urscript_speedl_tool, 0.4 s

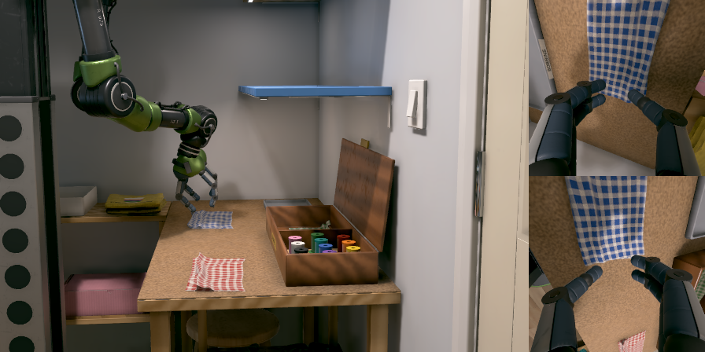R -180 341 1856, 30 95 2, 95 -31 5, 40, tips 0 -29 145, 12 28 147, -12 28 147. L -191 341 2043, 30 95 1, -95 30 -5, 31, tips 0 24 146, 12 -24 146, -12 -23 147. Base. Camera 410, 0 14 99, 100 1 0

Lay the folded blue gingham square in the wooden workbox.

speedl(in_tool([0.029, -0.066, 0.051, 0.46, 0.00, 0.05]), a=5) # right
rq_move(175) # right
set_thumb([0.000, 0.000, 0.000]) # right
set_index([0.000, 0.000, 0.000]) # right
set_middle([0.000, 0.000, 0.000]) # right
speedl(in_tool([-0.029, 0.060, 0.053, -0.47, 0.00, 0.04]), a=5) # left
rq_move(194) # left
set_thumb([0.000, 0.000, 0.000]) # left
set_index([0.000, 0.000, 0.000]) # left
set_middle([0.000, 0.000, 0.000]) # left
set_base([0.000, 0.000, 0.000])
